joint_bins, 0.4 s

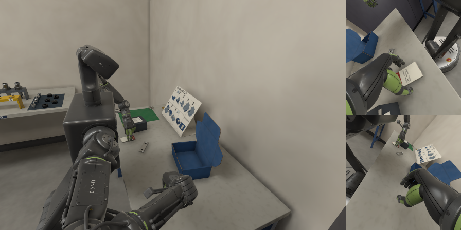R joints 48 99 -63 131 131 -51 -72, 264 -254 966, 1 17 -99, 10 98 17, 31, tips 15 24 124, 21 70 125, 4 70 125, -12 70 122, -28 72 109. L joints 42 109 -94 115 140 -42 -116, 170 403 827, 0 -2 -100, -17 98 -2, 76, tips 15 -2 124, 24 -92 125, 6 -93 125, -10 -40 66, -22 -39 59. Torso joints 431. Base. Camera 96 -727 1569, 30 84 -45, 95 -31 5

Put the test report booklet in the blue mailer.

128 128 128 128 128 128 128 82 128 128 128 128 128 128 128 128 128 128 128 128 128 128 128 128 123 124 124 129 131 124 201 128 128 128 128 128 128 128 128 128 128 128 128 128 128 128 128 128 128 128
